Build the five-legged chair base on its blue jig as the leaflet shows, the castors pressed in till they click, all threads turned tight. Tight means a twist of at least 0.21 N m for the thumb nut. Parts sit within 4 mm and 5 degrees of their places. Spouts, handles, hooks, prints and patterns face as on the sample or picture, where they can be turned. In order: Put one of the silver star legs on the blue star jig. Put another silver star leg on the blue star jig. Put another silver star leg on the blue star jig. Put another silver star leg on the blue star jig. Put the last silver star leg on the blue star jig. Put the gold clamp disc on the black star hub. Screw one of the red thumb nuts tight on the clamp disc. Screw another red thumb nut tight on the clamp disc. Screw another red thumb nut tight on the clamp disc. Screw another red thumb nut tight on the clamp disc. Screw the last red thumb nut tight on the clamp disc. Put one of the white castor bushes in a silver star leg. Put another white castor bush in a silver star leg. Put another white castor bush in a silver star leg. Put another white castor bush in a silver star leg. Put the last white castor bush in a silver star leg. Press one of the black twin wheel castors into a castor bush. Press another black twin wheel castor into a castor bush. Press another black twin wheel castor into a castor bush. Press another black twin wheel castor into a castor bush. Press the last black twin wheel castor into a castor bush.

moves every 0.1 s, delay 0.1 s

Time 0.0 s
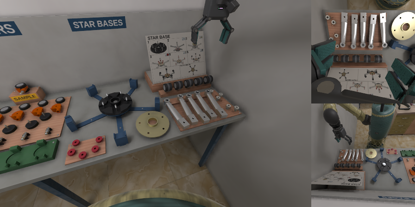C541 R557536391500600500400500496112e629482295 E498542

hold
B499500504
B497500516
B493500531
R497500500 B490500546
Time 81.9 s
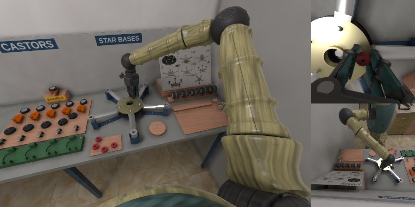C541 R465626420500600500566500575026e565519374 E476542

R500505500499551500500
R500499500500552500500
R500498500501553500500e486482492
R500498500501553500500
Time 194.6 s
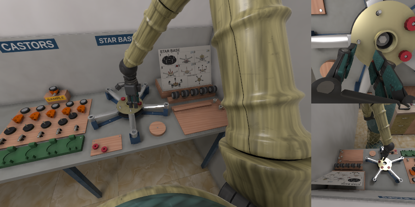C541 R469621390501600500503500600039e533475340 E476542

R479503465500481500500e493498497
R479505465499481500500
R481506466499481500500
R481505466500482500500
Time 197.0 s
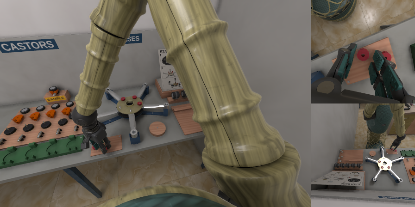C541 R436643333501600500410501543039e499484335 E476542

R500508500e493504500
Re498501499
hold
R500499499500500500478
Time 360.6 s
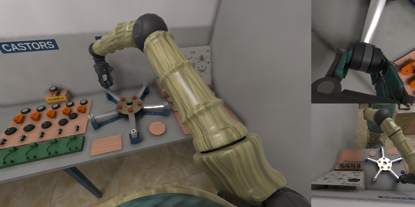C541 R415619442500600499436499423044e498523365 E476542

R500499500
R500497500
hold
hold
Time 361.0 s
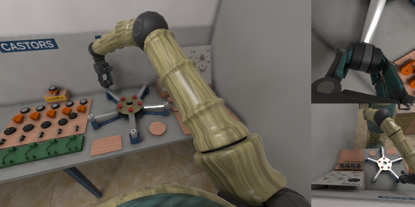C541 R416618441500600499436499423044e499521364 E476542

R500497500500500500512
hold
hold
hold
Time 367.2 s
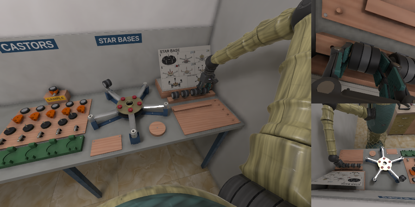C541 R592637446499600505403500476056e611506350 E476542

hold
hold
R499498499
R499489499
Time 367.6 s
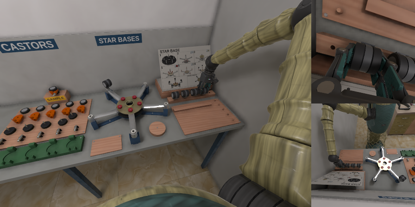C541 R592637446499600505403500476044e611506350 E476542

R500477498
R499461498500502500500
R497451498500504500500e500479483
R488449498499505500500e494477484
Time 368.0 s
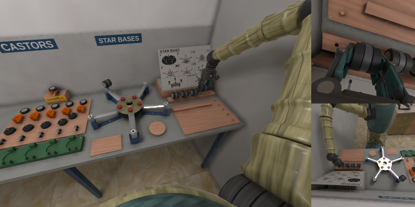C541 R592628446498600505403500477044e611501346 E476542

R477453498499507500500e484476489
R463464498499507500500e475477495
R452474497499507500500e469480500
R448483496499507500500e466483503
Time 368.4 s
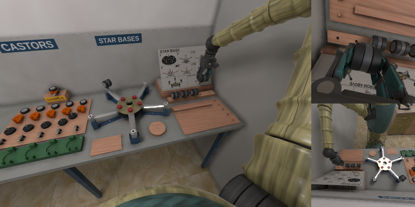C541 R582608445499600504401499487044e605491341 E476542

R446488496499507500500e465486504
R445492496500508500500e464488505
R444493497500507501500
R445494498499507501500
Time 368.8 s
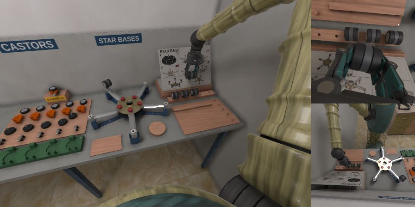C541 R556602444500600503400500500044e585483343 E476542

R445494499499507500500
R445494501500507500500
R445494503500507501500
R446494505499507501500e464503509
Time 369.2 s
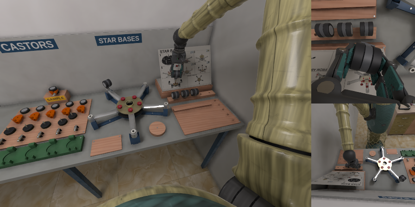C541 R532600444500600502401500510044e566481346 E476542

R446494508499507500500e463506510
R447495511500507500500
R448494515500507501500
R450494520500507501500
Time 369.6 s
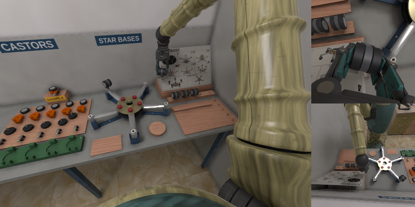C541 R511598447501600501402500520044e553483350 E476542

R453497526500507500500
R457503528500507500500
R463509527500507500500
R476514518500506501500
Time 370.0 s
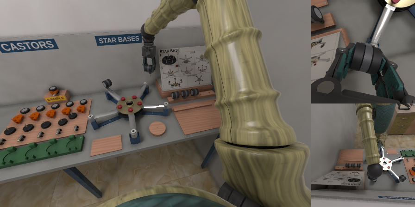C541 R490597458501600500405501531044e535493357 E476542

R489516508500505501500
R498510502
hold
hold
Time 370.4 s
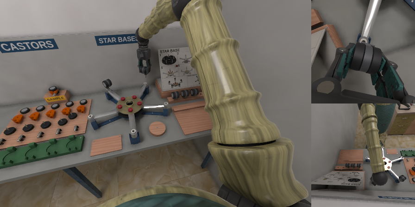C541 R483604463500600499407500538044e528501362 E476542

hold
hold
hold
R501499500
hold
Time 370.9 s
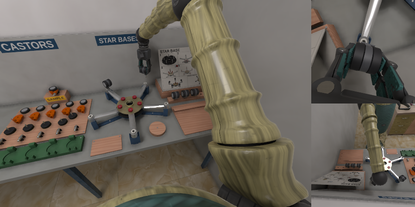C541 R483603463500600499407500538044e528500362 E476542

hold
hold
R498505492
R496511486501500501500
R496514485e505494497
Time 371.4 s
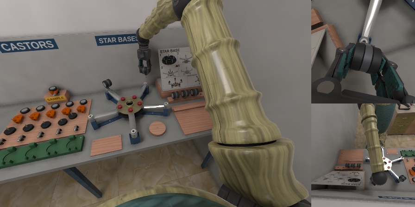C541 R483604462500600499407500538044e528500361 E476542

R497515488500499501500e505498500
R498514494
R499510498
R499508499
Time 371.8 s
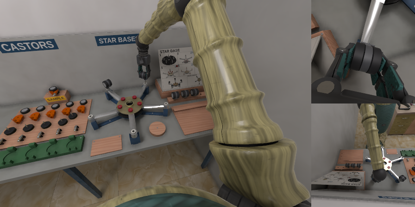C541 R482611457498600500407498537044e529499361 E476542

R500507499
hold
R501502499
hold
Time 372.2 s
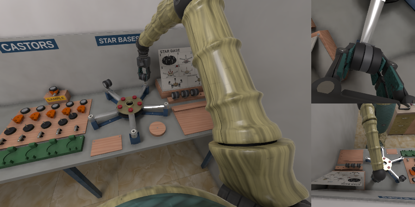C541 R482614457498600501407498537044e530500361 E476542

hold
R500507499
R500515499
R501519499
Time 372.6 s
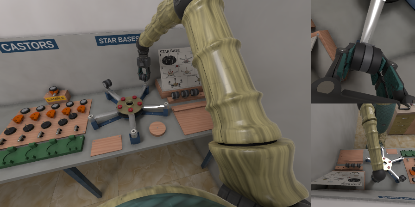C541 R481616457498600501407498537044e529501362 E476542

R501517499
R501516498
R501515498
R501507498
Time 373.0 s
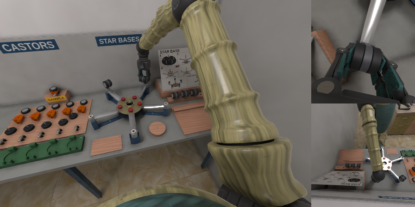C541 R481619458498600501407498537044e528503364 E476542

R501498498
R501497498
R501496498
hold
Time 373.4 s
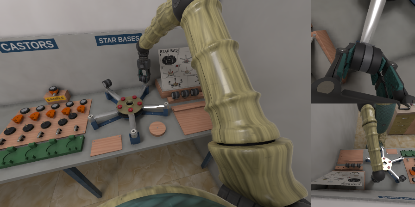C541 R481618457498600501407498537044e529502362 E476542

hold
R501497498500501500512
hold
hold
hold
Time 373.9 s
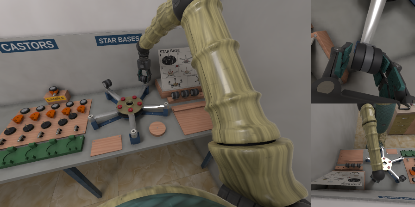C541 R482618457497600501407497537056e529501362 E476542

R499495500
R500484500
R504473498500499499500
R509466496500497499500
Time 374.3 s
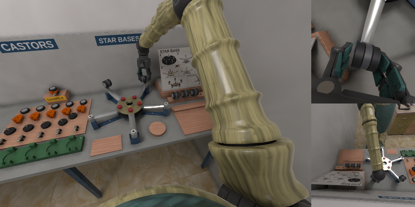C541 R482615457498600500407498538056e529500361 E476542

R521471491500495500500e523480488
R540482485500493500500e537478488
R551493481501492501500
R550504482500491500500
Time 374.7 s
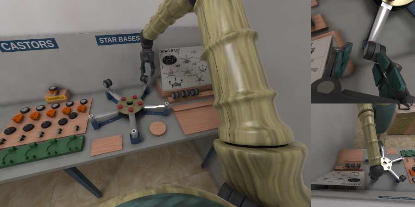C541 R491604453499600501405498531056e538491356 E476542

R548508484500491499500
R549507485500491499500
R551505485500491499500
R551506488501491499500e542496492
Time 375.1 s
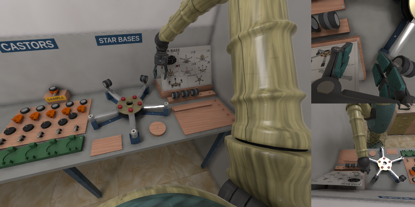C541 R513606446498600502402498518056e556485351 E476542

R551507491501491499500e543499492
R551507492500491500500
R551505494500491499500
R552505496500491499500
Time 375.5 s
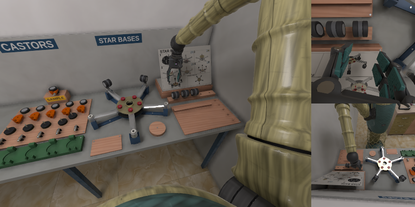C541 R536609442498600503400498504056e574484347 E476542

R552506497500491499500
R552508499501491499500e538509493
R549511500501491499500e536511495
R544516500501492499500e531513498
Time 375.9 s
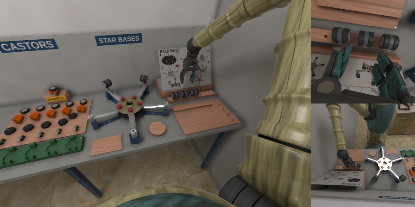C541 R559612441498600504401498489056e591486344 E476542

R532519500501493499500e522513501
R517519500500494499500e512512504
R506513500500495499500e504507504
R501505499e500502502
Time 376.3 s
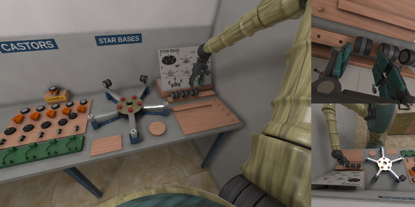C541 R574620441498600504403499477056e602493344 E476542

Re499500500
hold
R499499500
hold
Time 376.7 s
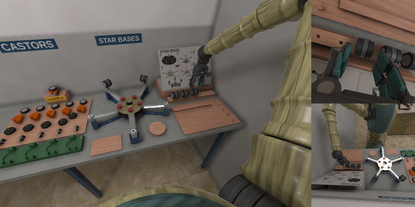C541 R574621441498600505403499476056e602493344 E476542

hold
R498499500
hold
hold
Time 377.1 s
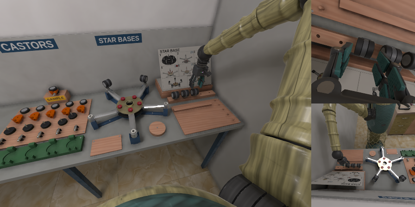C541 R574621441498600505403500476056e602493345 E476542

hold
R500509500
R500519501
R500527502
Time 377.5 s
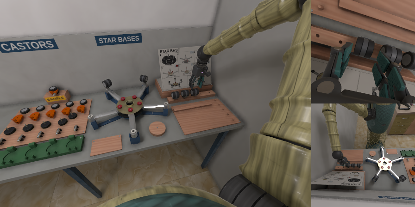C541 R574622441498600505403500476056e602494346 E476542

R499528502e498514513
R499524501e499512511
R499518500e499509509
R499510499e499505504
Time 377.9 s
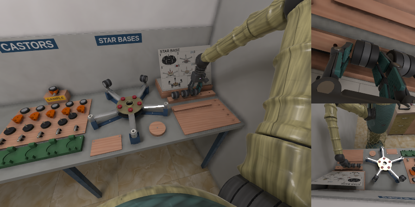C541 R574634442498600504403499476056e601500351 E476542

Re499501501
hold
R499498500500500500469
hold
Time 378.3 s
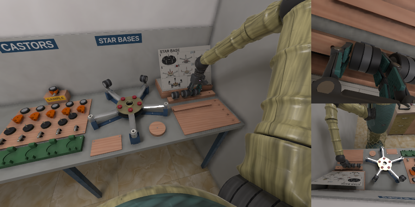C541 R574637442498600505403499476056e600501352 E476542

hold
hold
R500498499
R500490499
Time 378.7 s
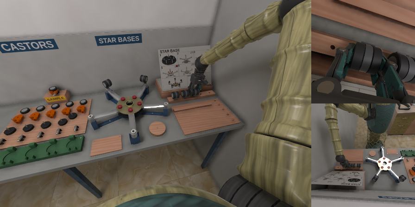C541 R573637442498600504403499476044e600501352 E476542

R500478498
R500463498501496499500e506485484
R498453498501492499500e508482480
R490451495500490499500e506481480
